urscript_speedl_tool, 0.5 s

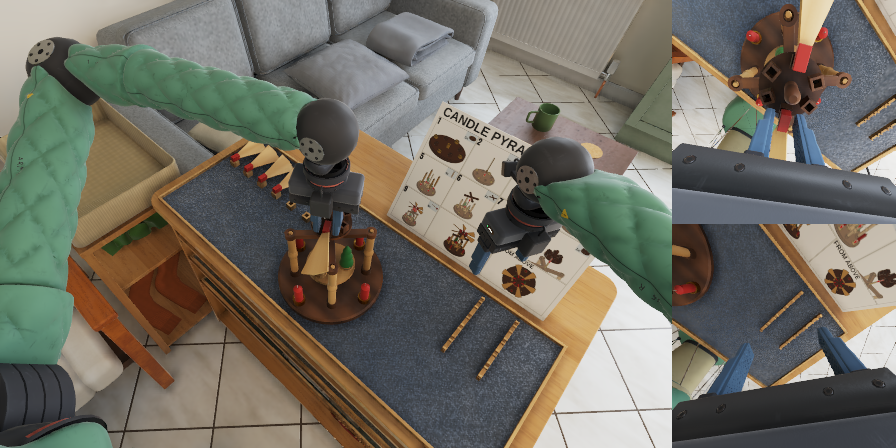R 286 578 376, 0 100 0, 95 0 30, 80. L -7 571 439, 0 100 0, 98 0 -22, 24. Camera 1566, 1 79 61, 100 -2 0

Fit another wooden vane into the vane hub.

speedl(in_tool([0.000, 0.000, 0.000, 0.00, 0.00, 0.00]), a=5) # right
rq_move(70) # right
speedl(in_tool([0.011, -0.010, -0.099, 0.00, 0.00, 0.00]), a=5) # left
rq_move(200) # left
